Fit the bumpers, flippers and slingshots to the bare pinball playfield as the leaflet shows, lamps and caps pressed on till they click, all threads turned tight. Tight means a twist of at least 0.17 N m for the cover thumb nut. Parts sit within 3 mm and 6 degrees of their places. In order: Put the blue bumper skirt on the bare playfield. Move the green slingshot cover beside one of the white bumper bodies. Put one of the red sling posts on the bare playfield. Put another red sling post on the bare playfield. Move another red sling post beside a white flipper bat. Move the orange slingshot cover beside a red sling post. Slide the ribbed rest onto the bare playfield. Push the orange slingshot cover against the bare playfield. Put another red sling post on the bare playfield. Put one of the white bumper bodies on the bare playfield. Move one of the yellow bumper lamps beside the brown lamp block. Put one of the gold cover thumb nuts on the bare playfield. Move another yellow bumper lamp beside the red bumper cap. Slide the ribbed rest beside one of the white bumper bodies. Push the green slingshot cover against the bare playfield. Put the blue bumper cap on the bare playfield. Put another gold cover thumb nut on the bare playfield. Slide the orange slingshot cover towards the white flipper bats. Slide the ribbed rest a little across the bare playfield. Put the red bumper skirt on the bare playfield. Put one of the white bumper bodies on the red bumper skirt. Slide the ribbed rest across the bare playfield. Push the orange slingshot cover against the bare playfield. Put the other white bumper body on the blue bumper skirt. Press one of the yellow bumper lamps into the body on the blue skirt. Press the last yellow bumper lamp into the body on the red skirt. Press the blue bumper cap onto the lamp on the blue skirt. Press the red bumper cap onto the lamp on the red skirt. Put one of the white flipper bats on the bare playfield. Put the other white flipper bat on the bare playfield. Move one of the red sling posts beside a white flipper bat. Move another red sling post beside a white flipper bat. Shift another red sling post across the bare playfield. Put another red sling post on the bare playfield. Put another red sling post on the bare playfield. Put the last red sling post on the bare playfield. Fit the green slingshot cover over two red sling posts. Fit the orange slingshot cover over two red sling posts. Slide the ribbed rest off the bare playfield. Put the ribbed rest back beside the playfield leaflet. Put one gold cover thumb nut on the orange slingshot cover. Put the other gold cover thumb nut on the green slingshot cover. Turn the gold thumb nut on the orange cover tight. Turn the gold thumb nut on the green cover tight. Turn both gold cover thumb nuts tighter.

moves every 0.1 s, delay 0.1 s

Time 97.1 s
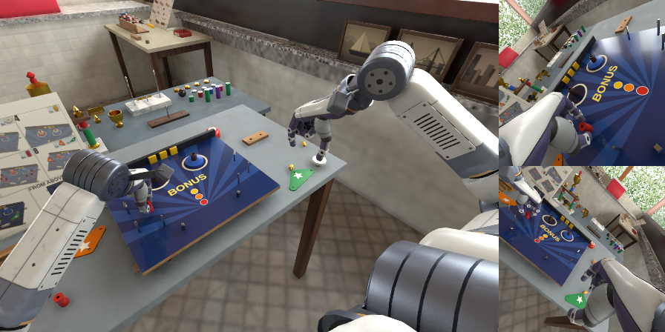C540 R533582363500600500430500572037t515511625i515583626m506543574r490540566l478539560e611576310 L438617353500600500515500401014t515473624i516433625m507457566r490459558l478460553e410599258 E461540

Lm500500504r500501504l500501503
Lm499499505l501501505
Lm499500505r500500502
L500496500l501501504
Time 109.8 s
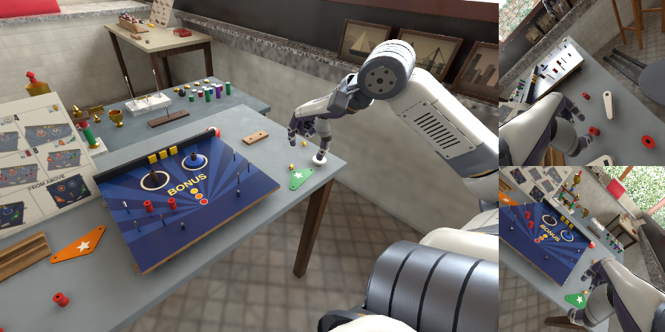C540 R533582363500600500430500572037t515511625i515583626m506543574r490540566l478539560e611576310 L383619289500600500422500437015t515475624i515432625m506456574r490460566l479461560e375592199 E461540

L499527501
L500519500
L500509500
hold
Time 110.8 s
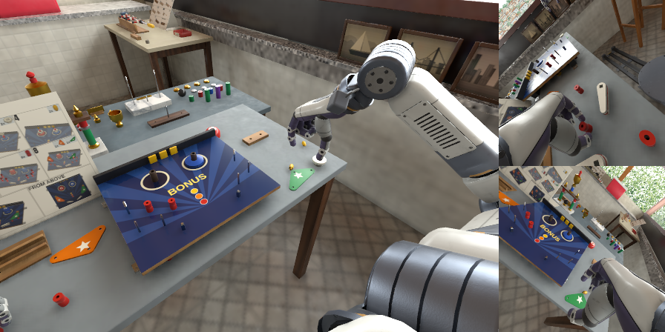C540 R533582363500600500430500572037t515511625i515583626m506543574r490540566l478539560e611576310 L383628289500600500422500437011t516471624i515436625m506456574r490460566l479461560e377595199 E461540

hold
Lt500497500i501505500
Lt500497500i501505500
Lt500501500i500502500
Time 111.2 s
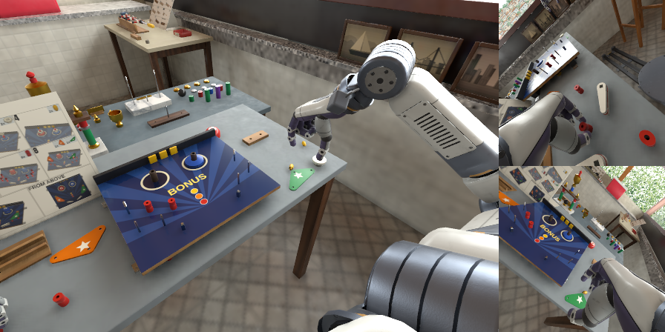C540 R533582363500600500430500572037t515511625i515583626m506543574r490540566l478539560e611576310 L383628289500600500422500437006t515469624i516440626m506456574r490460566l479461560e377595199 E461540

Lt500496499i500505498l500499499
Lt501490497i501510496m500500497r500500497l501499498
Lt502485496i502512495l501499497
Lm500500497r500500497
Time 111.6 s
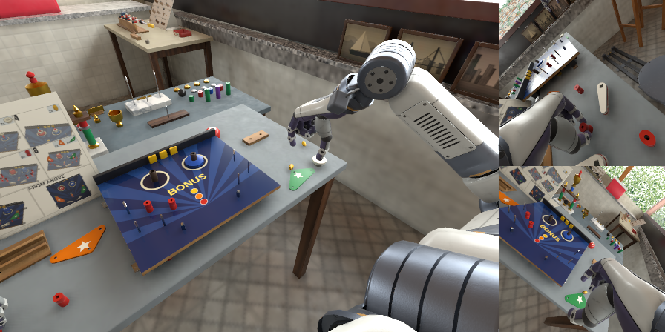C540 R533582363500600500430500572037t515511625i515583626m506543574r490540566l478539560e611576310 L383628289500600500422500437004t515468624i516443625m506456572r490460564l479460558e377594199 E461540

Li502512496m500500497r500500497l500500498
Lm500500497r500500497l500500498
Lm500500497r500500497l500500498
Lm500500497r500500497l501499498
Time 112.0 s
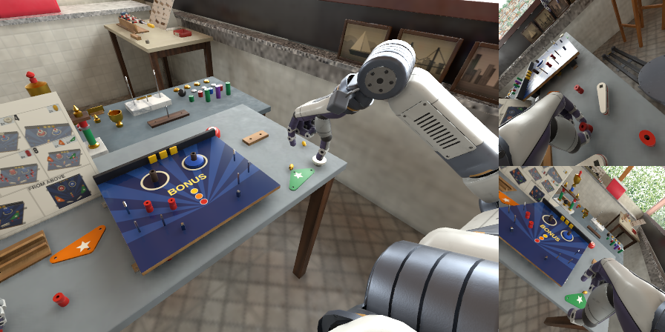C540 R533582363500600500430500572037t515511625i515583626m506543574r490540566l478539560e611576310 L383628289500600500422500437004t515468624i516442625m507456568r490460560l479460555e377595199 E461540

hold
Lm500500497r500499498l500499498
L500499500
L500497500m500500497r499499498l500500498
L500492500
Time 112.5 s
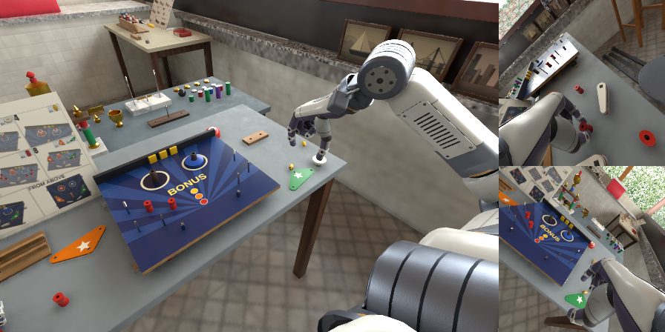C540 R533582363500600500430500572037t515511625i515583626m506543574r490540566l478539560e611576310 L383627289500600500422500437004t515468624i516442625m507456564r490459557l479459552e377594199 E461540

L500485500m500499498r500499499l500499499
L505475500
L516465499e494487501
L532467499r499498499
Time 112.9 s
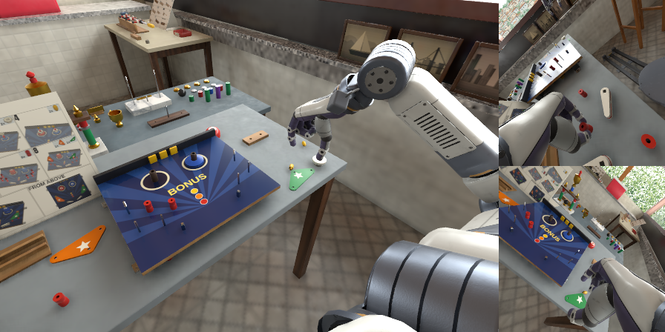C540 R533582363500600500430500572037t515511625i515583626m506543574r490540566l478539560e611576310 L385618289500600500422500437005t515468624i516442625m507455563r490458556l478458551e375592199 E461540

L548480498
L559494498
L563500497
L557507497
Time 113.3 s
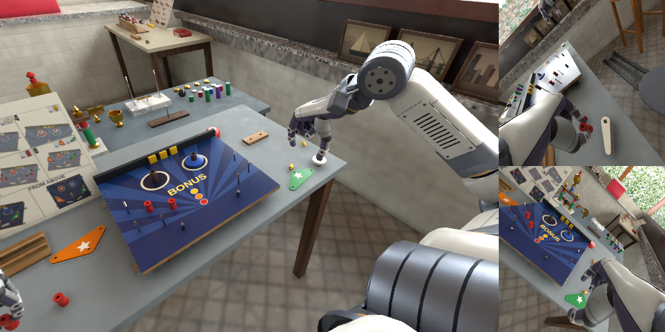C540 R533582363500600500430500572037t515511625i515583626m506543574r490540566l478539560e611576310 L406613288499600500422500437005t515468624i516442625m507455563r490457556l478458551e376592200 E461540

L549520498
L534528499
L517528499
L504522500
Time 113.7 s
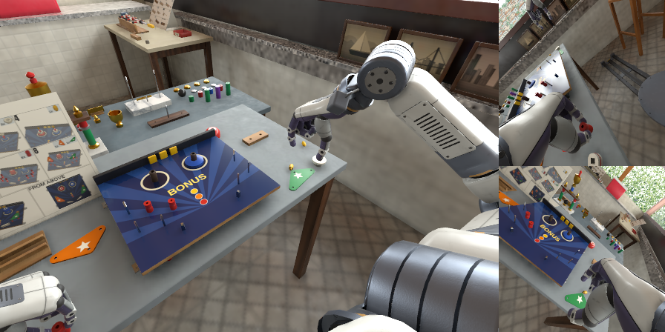C540 R533582363500600500430500572037t515511625i515583626m506543574r490540566l478539560e611576310 L420622287500600500422500437005t515468624i516442625m507455563r490457556l478458551e379598200 E461540

L500516500
L500511500
L500507500
L499505500
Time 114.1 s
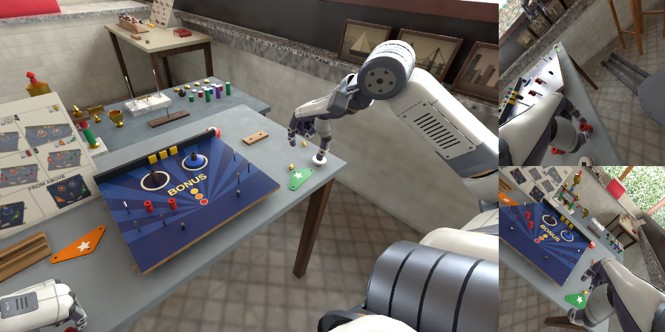C540 R533582363500600500430500572037t515511625i515583626m506543574r490540566l478539560e611576310 L420627287500600500422500437005t515468624i516442625m507455563r490457556l478458551e380600198 E461540

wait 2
L500500500
hold
Lt502490497i502509497
Lt500497499i500503499
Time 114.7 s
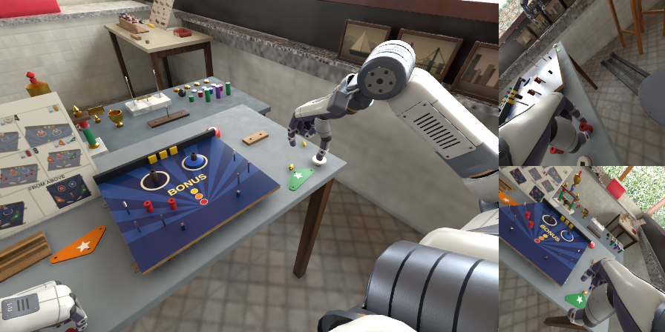C540 R533582363500600500430500572037t515511625i515583626m506543574r490540566l478539560e611576310 L420628287500600500422500437005t515468624i516442625m507455563r490457556l478458551e380600198 E461540

Lt500501500i500499500
Lt500503500i499497500
Lt500505500i499495500
Lt500517500i499481500m500501505r500502504l501502503
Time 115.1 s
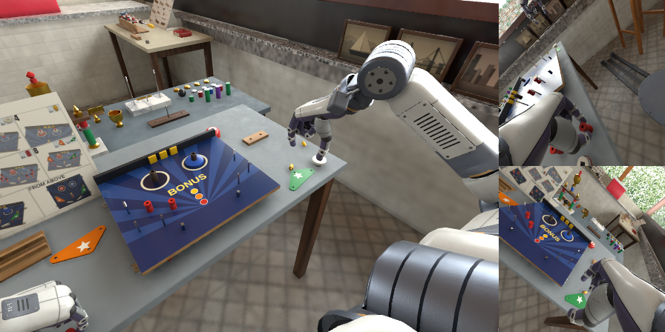C540 R533582363500600500430500572037t515511625i515583626m506543574r490540566l478539560e611576310 L420628287500600500422500437010t515471624i515439625m507455563r490457556l478458551e380600198 E461540

Lt500526500i499472500m500501504r500501503l500501503
Lt500520500m500501507r500502507l501502505
Lm499500506r500500504l500501503
Lm499500506r500500502
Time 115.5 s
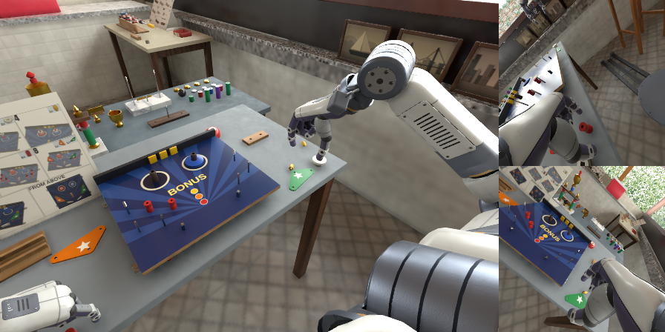C540 R533582363500600500430500572037t515511625i515583626m506543574r490540566l478539560e611576310 L420628287500600500422500437046t515495624i514411625m506456571r490459562l478460556e380600198 E461540

Lm500500504r500500502l500500502
hold
Lr500500502
Li501500500r500500502l501500501
L500499500
L500493500l500500501
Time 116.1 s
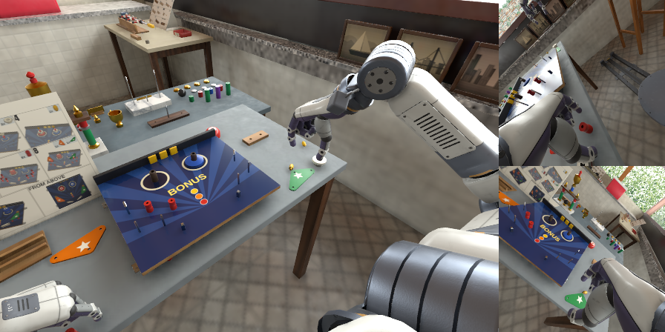C540 R533582363500600500430500572037t515511625i515583626m506543574r490540566l478539560e611576310 L420628287500600500422500437047t515495624i515411625m506456574r490459565l479461559e380600198 E461540

L500484501r500501501
L498470505
L496461510500498500500
L494468514500487500500
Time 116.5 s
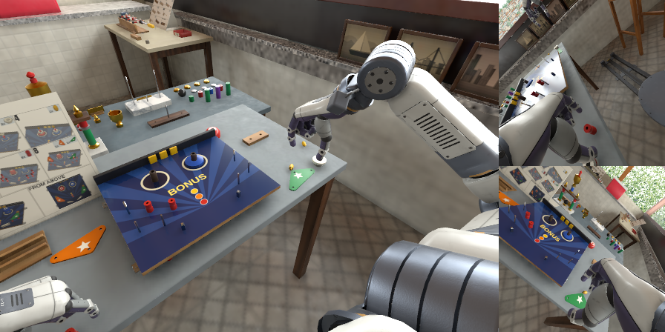C540 R533582363500600500430500572037t515511625i515583626m506543574r490540566l478539560e611576310 L420620288500600501422500437047t515495624i515411625m506456574r490460566l478461559e378597202 E461540

L493482517500475500500
L491494522500467500500
L489497527500465500500
L488499530500464500500
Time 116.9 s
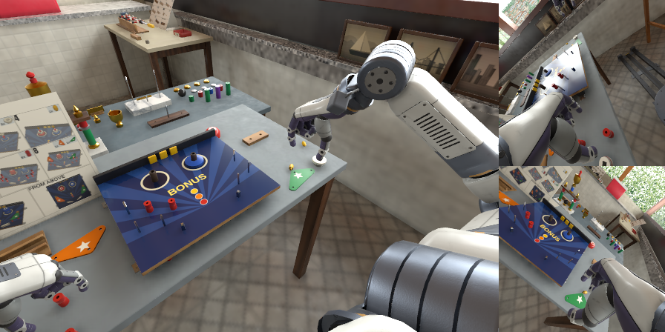C540 R533582363500600500430500572037t515511625i515583626m506543574r490540566l478539560e611576310 L416613297500600500452500412047t515495624i515411625m506456574r490460566l478461559e378596206 E461540

L487500531500463500500
L488501531500463500500
L487500531501463500500
L487500531501464501500
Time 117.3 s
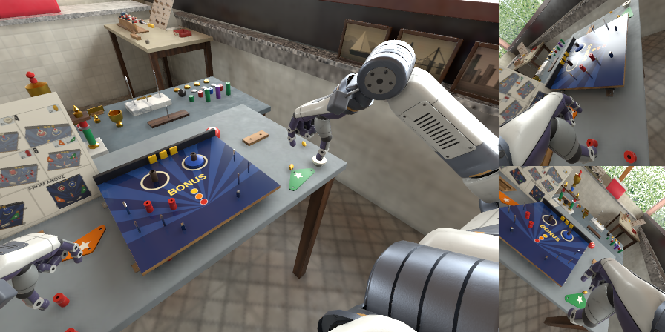C540 R533582363500600500430500572037t515511625i515583626m506543574r490540566l478539560e611576310 L411613309501600500500500400047t515495624i515411625m506456574r490460566l478461559e381598216 E461540

L487501531500464501500
L488501531500463501500
L488500531500463501500
L488500531500464501500
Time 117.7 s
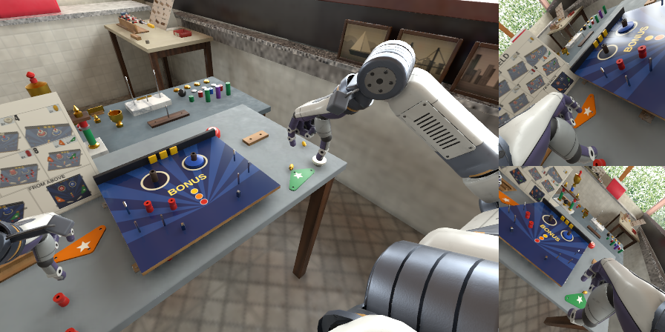C540 R533582363500600500430500572037t515511625i515583626m506543574r490540566l478539560e611576310 L407613321500600500548500412047t515495624i515411625m506456574r490460566l478461559e387599230 E461540

L487501530500464500500
L489504527499467500500e520493538
L491506522499472501500e514488531
L494511515499482501500e505488518
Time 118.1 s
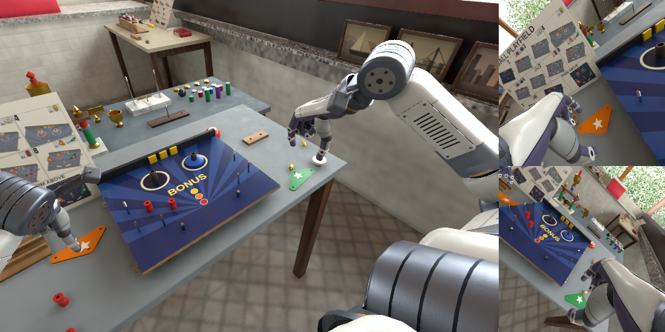C540 R533582363500600500430500572037t515511625i515583626m506543574r490540566l478539560e611576310 L403613331501600500578499438047t515495624i515411625m506456574r490460566l478461559e394596245 E461540

L497515507e501495505
L499512502
hold
hold
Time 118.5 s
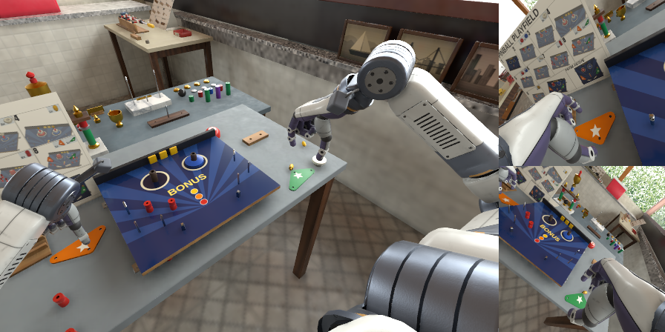C540 R533582363500600500430500572037t515511625i515583626m506543574r490540566l478539560e611576310 L402618334500600500585500447047t515495624i515411625m506456574r490460566l478461559e395595246 E461540

hold
L500507500
L499514499501501501500
L498524499
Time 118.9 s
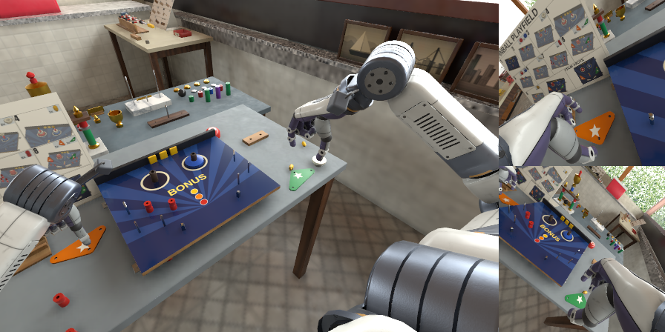C540 R533582363500600500430500572037t515511625i515583626m506543574r490540566l478539560e611576310 L401621334500600500584500446047t515495624i515411625m506456574r490460566l478461559e395597245 E461540

L498528500
L499527500500501500500
L500519500
L500509500
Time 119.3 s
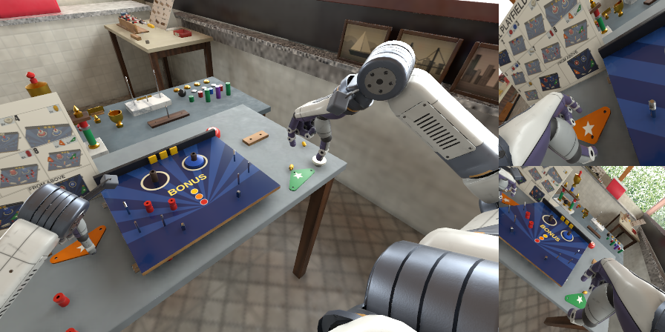C540 R533582363500600500430500572037t515511625i515583626m506543574r490540566l478539560e611576310 L401630334499600500584501445047t515495624i515411625m506456574r490460566l478461559e396601243 E461540

hold
hold
hold
Lt500494500i500505500
hold
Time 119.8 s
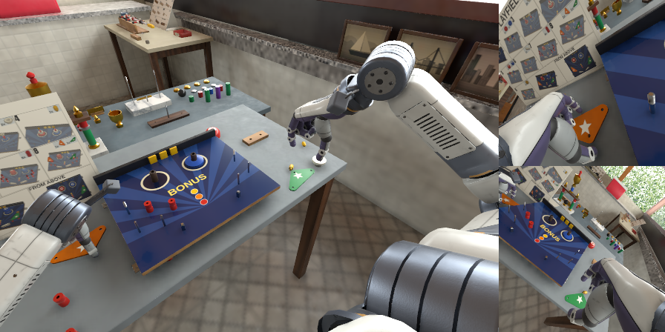C540 R533582363500600500430500572037t515511625i515583626m506543574r490540566l478539560e611576310 L401631334500600500584501445047t515495624i515412625m506456574r490460566l478461559e396601243 E461540

L500502500i500505500
Lt500495500i500505500
Lt500495500i499505500
Li500505500
